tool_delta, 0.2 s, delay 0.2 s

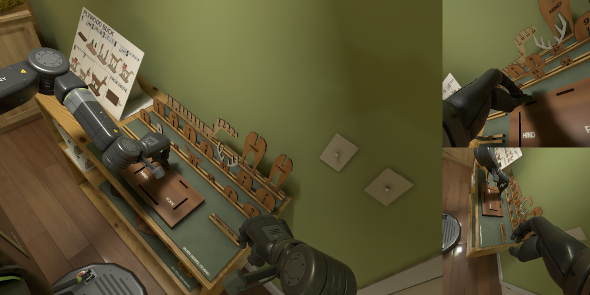R 137 547 190, -1 100 0, -20 -1 98, 14, tips 15 32 125, 24 61 126, 6 61 125, -10 40 66, -21 39 59. L -91 735 552, 10 96 25, -51 26 -82, 2, tips 15 -36 125, 23 -52 126, 6 -55 125, -10 -42 58, -22 -41 53. Base. Camera 1703, 11 76 64, 99 -14 0

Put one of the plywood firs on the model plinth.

R500500500500500500499t500500500i500500500m501500500r500500500l499500500 L498513503528503497498t502490497i500500499m499503499r500500500l501501501 B500500500
